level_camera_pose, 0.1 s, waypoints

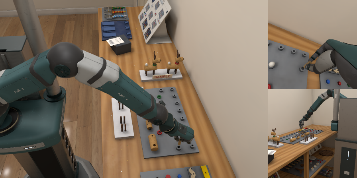R 216 802 503, 4 98 17, 97 0 -23, 1, tips 15 34 124, 16 56 126, 7 43 70. Base. Camera 1707, 1 71 71, 100 -2 0
R554701376504598517597500477001t500500500i500500500m500500500 B500500500

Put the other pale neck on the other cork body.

R542693375504598517597500477000t501506498i501494498m500500499
